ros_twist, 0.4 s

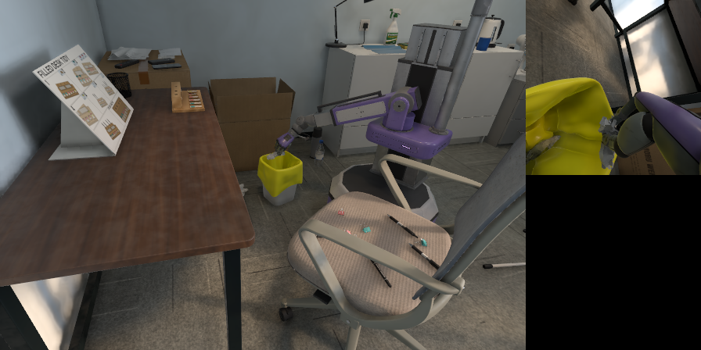R 297 -560 336, 5 -42 -91, 99 11 0, 3, tips 16 35 124, 22 54 121, 4 52 124, -13 50 121, -28 52 107. Base. Camera 1574 589 1229, -60 -61 -52, -72 69 3

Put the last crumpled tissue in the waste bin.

twist: {linear: {x: 0.000, y: 0.000, z: 0.000}, angular: {x: 0.00, y: 0.00, z: 0.00}}
gripper: {position: 0.055}
thumb: {thumb_x: -0.002, thumb_y: -0.070, thumb_z: 0.003}
index: {index_x: -0.001, index_y: 0.063, index_z: 0.004}
middle: {middle_x: 0.000, middle_y: 0.071, middle_z: -0.002}
ring: {ring_x: 0.003, ring_y: 0.053, ring_z: -0.005}
little: {little_x: 0.004, little_y: 0.062, little_z: -0.004}
cmd_vel: {linear: {x: 0.000, y: 0.000}, angular: {z: 0.000}}
